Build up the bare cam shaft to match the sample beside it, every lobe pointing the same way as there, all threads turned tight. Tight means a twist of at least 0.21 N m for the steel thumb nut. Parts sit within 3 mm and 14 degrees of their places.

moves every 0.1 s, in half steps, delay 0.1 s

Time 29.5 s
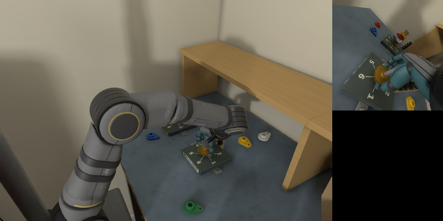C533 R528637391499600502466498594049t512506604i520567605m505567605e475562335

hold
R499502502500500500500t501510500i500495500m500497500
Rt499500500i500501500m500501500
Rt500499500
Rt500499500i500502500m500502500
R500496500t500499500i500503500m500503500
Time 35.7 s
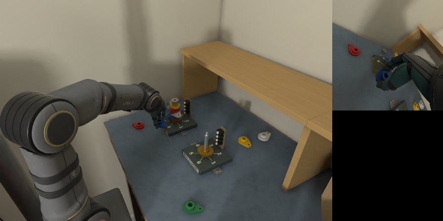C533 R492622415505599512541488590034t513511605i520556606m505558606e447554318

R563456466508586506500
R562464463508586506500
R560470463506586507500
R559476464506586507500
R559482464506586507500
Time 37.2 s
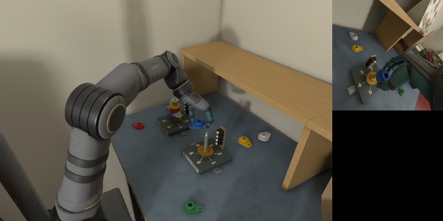C533 R526613393505600504572499431034t512511604i520556606m505558605e471561338

R522512485493544506500
R516508489494532504500
R509504493497520503500
R507502494497512503500
hold
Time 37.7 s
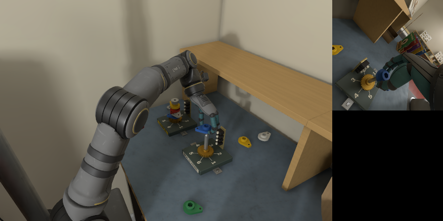C533 R529615390502600498549497413034t512511604i520556606m505558605e477567343

hold
hold
R501500498
R500502496502502501500
R501506494502504501500
R501510492500506500500
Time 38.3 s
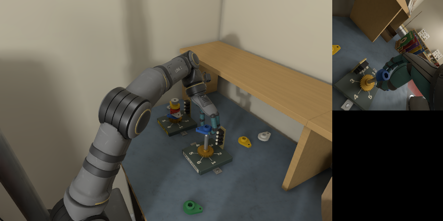C533 R529616390501600498547498412034t512511604i520556606m505558605e477567343

R502516494
R502520496
R501520498
R501522498
R503528499
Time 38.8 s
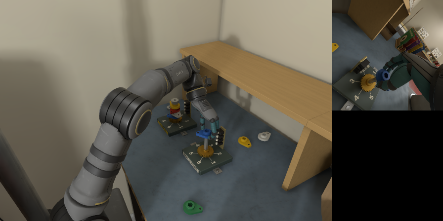C533 R530620389501600497546497411034t512511604i520556606m505557605e477567344

R501538498
R501548498t499514498
R501552498
R501552498
R501548498
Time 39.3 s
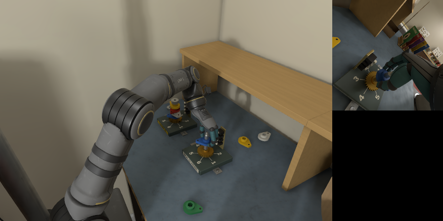C533 R530630389501600497545497411034t512510604i520556606m505557605e479568345

R501536498
R501522498
hold
hold
hold
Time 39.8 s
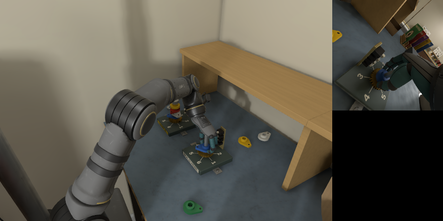C533 R530635389501600497545497411034t512510604i520556606m505557605e479569345

Rt500511499i500495499m500496499
Rt500504500i500498500m500498500
Rt500499500i500501500m500501500
Rt500499500i499501500m500501500
R501496498t500498500i499502500m500502500
R501492498t500498500i500503500m500502500
R501478498t500495500i500507500m500507500
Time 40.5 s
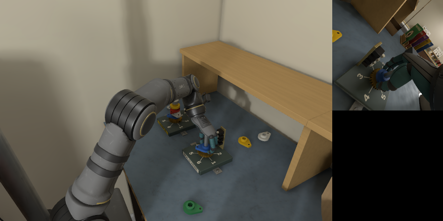C533 R530635389501600497546497411039t512508605i519558606m505559605e479569345

R501462498i500512500m500510500
R503438497503500497500t501498500i500510499
R509420495507496494500t501505500i500502499m500501500
R524410491514488487500t501508500
R543412486523478477500m500498500
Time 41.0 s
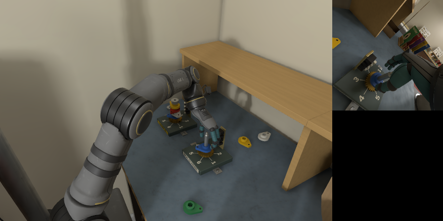C533 R531624389503600500546498411049t512506605i520568605m505568606e476566342

R570428484527464468500
R594450484526452461500
R611484491517440461500
R619514501508434462500
R617542516496428468500
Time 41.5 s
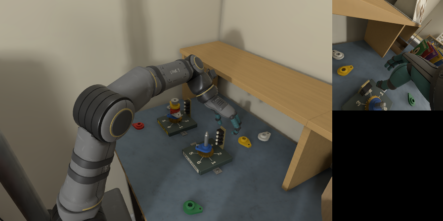C533 R548612387523595520572497430043t513511605i520567605m505567606e470559332

R608560527486424472500
R595570537479422478500
R582574542475420483500
R571572548471420485500
R563570551471420487500
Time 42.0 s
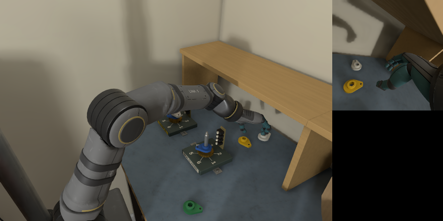C533 R570625394527593523596477481043t513511605i520567605m505567606e480564333

R554564556472422490500
R546560555473426491500
R537550551477432492500
R529540543481442494500
R521528533486456496500
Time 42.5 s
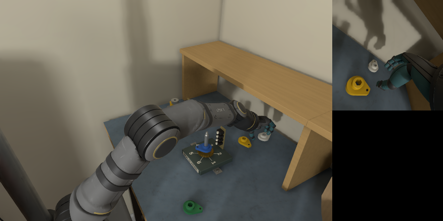C533 R580637405522596517588473539043t513511605i520567605m505567606e495576332

R514520523491470496500
R507510514494482498500
R505506509498488499500
R503502503500494500500
hold
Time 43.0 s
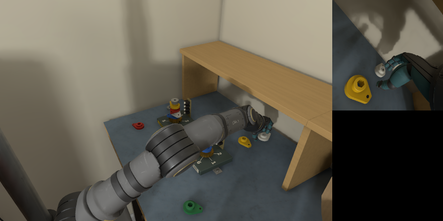C533 R582641409521597515579474556043t513511605i520567605m505567606e501583330

hold
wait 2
R503502503501500498500
R509504508502500496500
R516510513502500494500
R523512518
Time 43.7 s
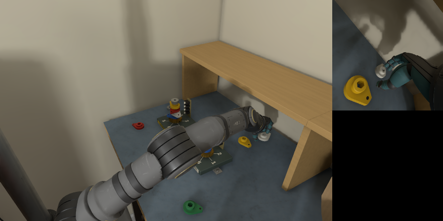C533 R583641410522596516578473557043t513511605i520567605m505567606e501584332

R521516518499500502500
R514516513494500508500
R507514505493500512500
R502510501493500512500t500502500i500498500m500497500
Rt500504500i500495500m500495500
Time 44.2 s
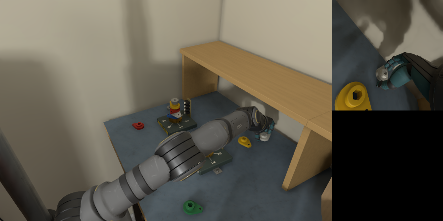C533 R587644413519597513579477557042t513512604i520567605m505567606e505591335

Rt500504500m500495500
Rt500504500i500495500m500495500
Rt500504500i500496500m500495500
Rt500504500i500496500m500494500
R502504501t500505500i500496500m500494500
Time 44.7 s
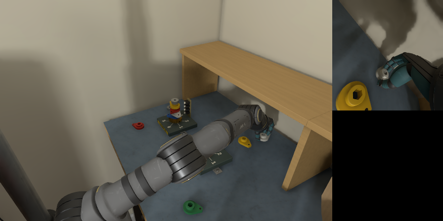C533 R586645413516598512579480557031t513516605i520560605m505559606e505592335

Rt500501500i500496500m500499500
Rt500500499i500495500
Rt500504500i500499500m500497499
R501504498t501509499i500498499m500495498
R501504492t501513498i500497499m500493498
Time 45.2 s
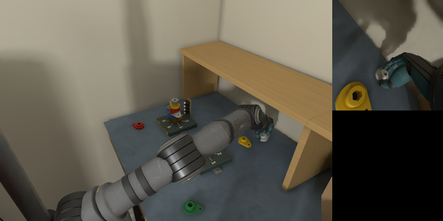C533 R586645413516598512579480557029t512515604i520557606m505556606e505592335

R504504485t501513498i500496499
R506504470i499495499e505494474
R508504456m500493498
R507504442
R505504437
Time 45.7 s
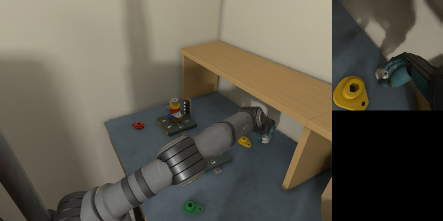C533 R587645408516598512579480557027t513518605i520557605m505556606e505590330

R501504433
R496504433
R492504433
R488504436
R484504436
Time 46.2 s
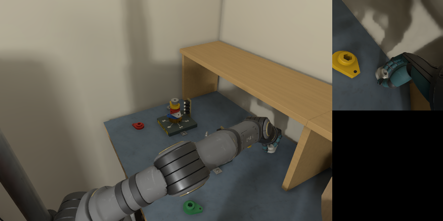C533 R587645395517598512579479557027t513518605i520557605m505556606e503584320

R479504439
R474504439
R469504441
R465504444
R462504447
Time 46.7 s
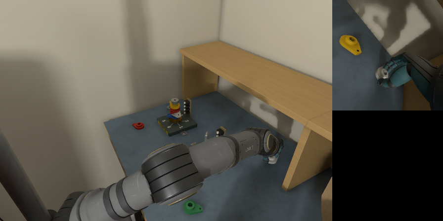C533 R582645382517598512579479557027t513518605i520558605m505556606e498577311

R462504451
R463504456
R469504465
R478504475
R487504486
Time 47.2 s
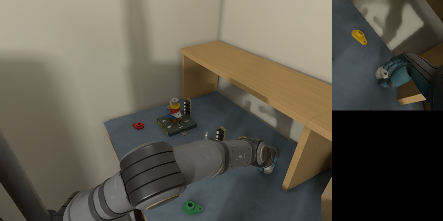C533 R574645373517598512579479557027t513518605i520557605m505556606e491571306

hold
hold
hold
Rt499508499i500495499m500495499
Rt500503500i500498500m500498500
Rt500499500i500501500m500501500
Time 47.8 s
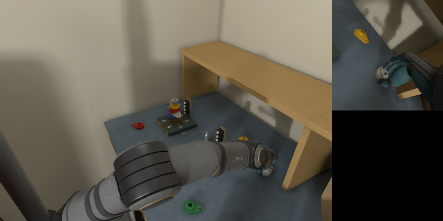C533 R573645372516598512579479557027t513517605i520557605m505557606e490571306

Rt500499500i500502500m500501500
R501500498t500498500i500502500m500502500
R501496498t500497500i500502500m500502500
R501490498t500493500i499506500m500507500
R500484500499500502500t500497500i500502500m500504500
R502480501495500507500t500494500i500506500m500507499e509510484
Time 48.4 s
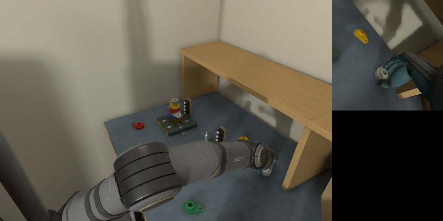C533 R573644372516598512579480557038t513513605i520563606m505563606e490571305

R504480502490502513500t500491500i500510500m500510499
R507482503485504520500t500486500i500515500m500515500
R507488505483504523500t500490500m500511500
R504494506487502520500t500495500
R503496503490502513500
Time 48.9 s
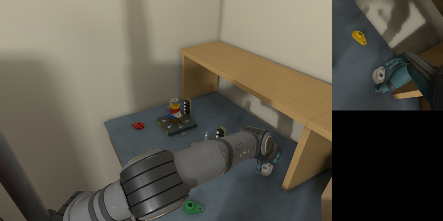C533 R574640372505600503582494557066t513499605i520578606m506578606e495575305

R500498500495500507500
R500498500497500503500
hold
hold
hold
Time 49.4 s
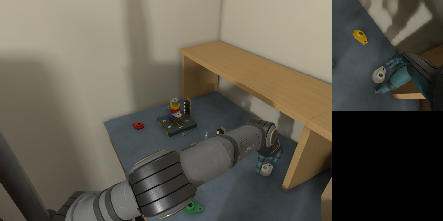C533 R574640373500600500582500557067t513499605i520579606m506579605e496575306

R502506501
R506512502501500498500
R507520505
R508524506503500497500
R507526505
R506522502
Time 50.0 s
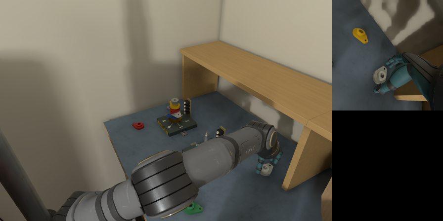C533 R575644374501600501582498557067t513499605i520579606m506579605e497577307

R502516501
R501510498t500501500i500499500m500497500
R500506500t500503500i500497500m500495500
hold
Rt500504500i500497500m500495500
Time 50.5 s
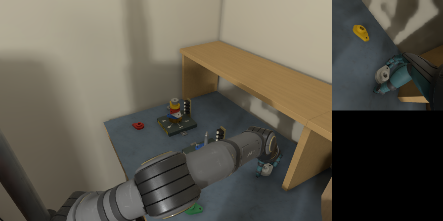C533 R575646374501600501582498557065t513499605i520577606m505576605e498577307

Ri500497500m500495500
Rt500505500m500495500
Rt500505500i500497500m500495500
Rt500505500m500495500
Rt500506500i500497500m500495500
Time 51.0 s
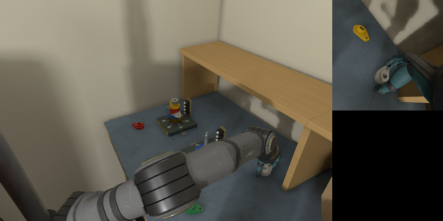C533 R575646374501600501582498557058t512501604i520572606m505570605e498577307

Rt500506500i500497499m500495500
Rt500506500m500495500
Rt500502500i500495500m500499500
Ri500495500
Ri500495500
Rt500506501i500499500m500498500
Rt501511500i499498500m500496499
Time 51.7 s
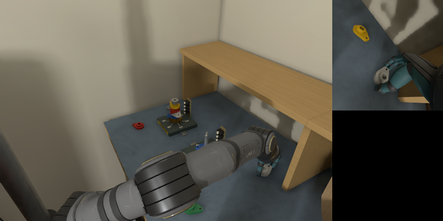C533 R575646374501600501582498557052t512503604i520567605m505567605e498577307

Rt501516500i499495500m500494499
hold
Rm500494499
Ri500494499
R502502501
R502498501
R497486501502506496500
R495472502503514493500
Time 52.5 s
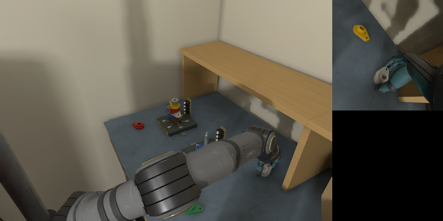C533 R575646374501600501583498556050t512505605i520567605m506567605e497577307

R483454504507528488500
R473442506511542485500
R458430506515558485500e404422557
R447422508518568484500
R438422508521574487500
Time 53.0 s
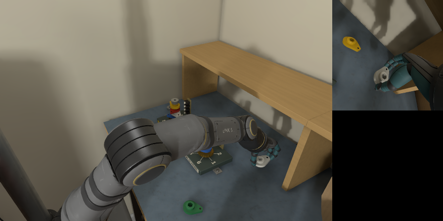C533 R569633375513599507595486526050t513505605i520567605m506567605e481563317

R431424509521578492500
R424432511520580498500
R419440511520580504500
R415448516517580512500
R414456517513580516500
